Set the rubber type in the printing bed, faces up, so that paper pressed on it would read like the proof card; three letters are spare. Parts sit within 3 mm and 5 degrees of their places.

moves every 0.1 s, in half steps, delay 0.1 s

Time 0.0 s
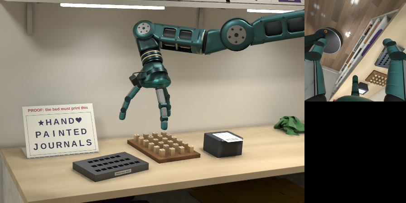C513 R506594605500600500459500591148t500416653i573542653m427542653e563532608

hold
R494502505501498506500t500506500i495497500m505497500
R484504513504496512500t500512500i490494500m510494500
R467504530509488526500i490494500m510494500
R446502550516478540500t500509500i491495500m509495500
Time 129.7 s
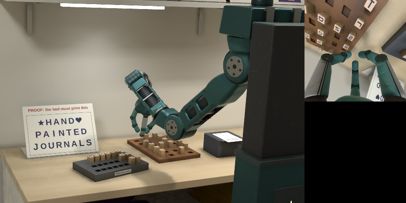C513 R499642737486595529410500457023t500480652i516509652m483510652e532616667

R493502597507584553500
R491506579502582557500
R494506561495584555500
R498506545489584554500
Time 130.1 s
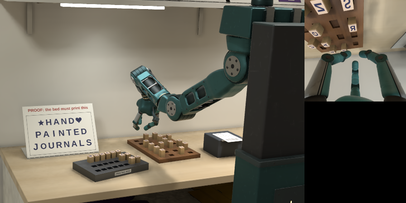C513 R497642758475586545408464516025t500479653i518510653m482510653e532603680

R505506531483586549500
R512508521478588546500
R520506514474588541500
R528504505470588535500
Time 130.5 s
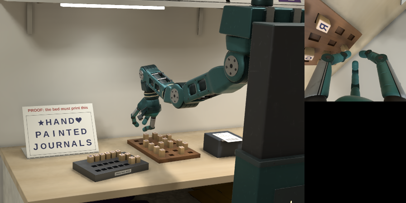C513 R499644764477583550452445569025t500479653i518510653m482510653e536594689

R534502497467590530500
R538502490463588528500
R541500487461590524500
R544500482461590521500
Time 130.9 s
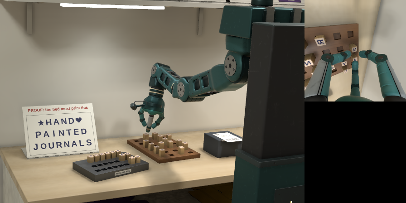C513 R507644763488591540519462591025t500479653i518510653m482510653e542589695

R545498478464590516500
R549498476465592512500
R547498482470596511500
R541500490479598510500
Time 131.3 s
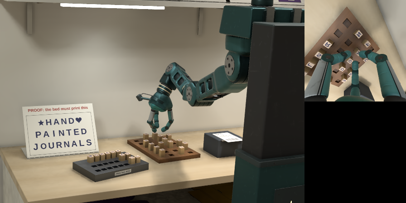C513 R517644758498598519576489564025t500479653i518510653m482510653e550594696

R532502503487598508500
R523502516494600508500
R518502523499600509500
R516500526503600509500
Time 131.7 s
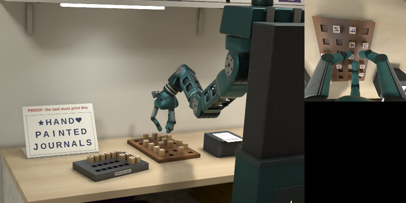C513 R523644759502599511600498496025t500479653i518510653m482510653e555603692

R514500529503598509500
R512500528505598511500
R510500524504586508500
R506500519504570505500
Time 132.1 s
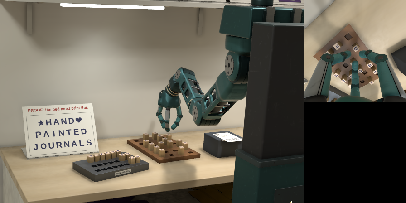C513 R526644765502599511573506432025t500479653i518510653m482510653e555609687

R504506512503546502500
R503510507503524502500
R502512501502510501500
R500510500
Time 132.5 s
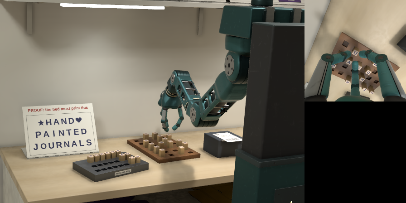C513 R527646768503599512549509413025t500479653i518510653m482510653e553610686

hold
R500502500
hold
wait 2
R501510498
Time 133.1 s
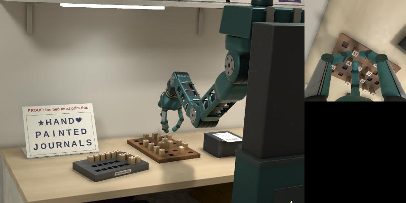C513 R527647768503599512549509413025t500479653i518510653m482510653e553610685

R501518498500500497500
R501524498
R500526500
R500526500
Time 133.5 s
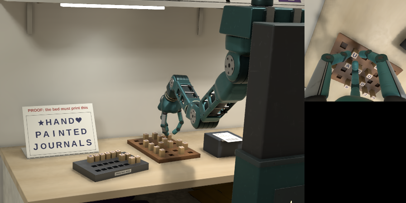C513 R527651767504599512549508413025t500479653i518510653m482510653e553611685

R500520500
R500512500
R500506500
hold
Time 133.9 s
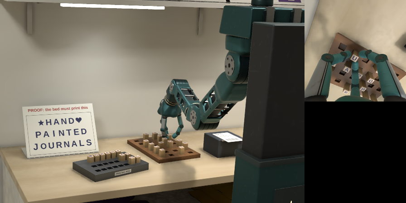C513 R527654768504599512549508413025t500479653i518510653m482510653e554612684

hold
Rt500503500i497498500m503498500
Rt500505500i496498500m504497500
R500498500t500503500i498499500m502499500
Rt500503498i495497497m505497497
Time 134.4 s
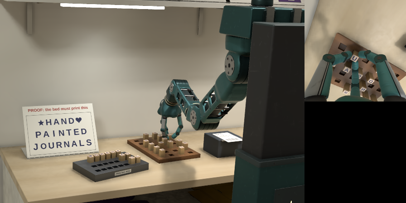C513 R527655767504599512549508413020t500482653i516509653m484509653e554612684

Rt500506497i491495495m509495495
Rt500506497
Rm507496496
hold
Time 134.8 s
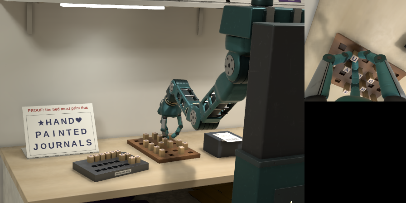C513 R527654767504599512549508413018t500482652i515508652m485508652e554612684

hold
R500492500
R500484500
R500470500
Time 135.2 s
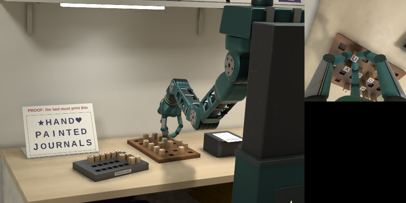C513 R527653767504599512549508413018t500482652i515508652m485508652e554612684

R500460497499498502500
R497454491499494502500
R490454479499486502500
R475468448499470502500
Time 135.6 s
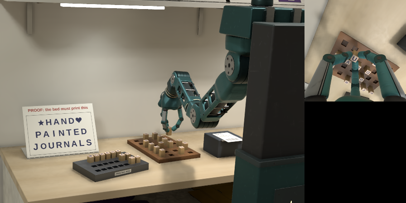C513 R527645766503599512551509415018t500482652i515508652m485508652e554611685

R462486418496452502500
R453496396497440505500
R448498386498434506500
R444498381498430506500
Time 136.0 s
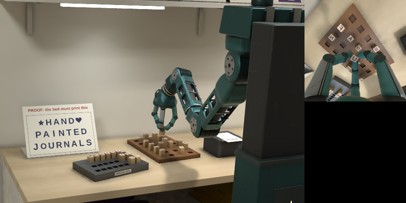C513 R518641748496599511578510438018t500483652i515508652m485508652e554617679

R445498379500428507500
R444500381503430507500
R444500381503430507500
R444500381504430508500
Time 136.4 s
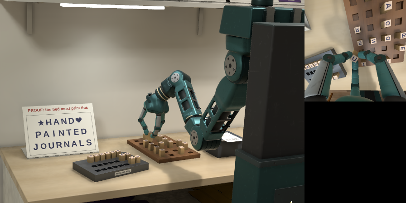C513 R506641723487599509598514485018t500482652i515508652m485508652e554625668

R444500381506430509500
R445500379509430509500
R446500385509432509500
R453500399509442509500
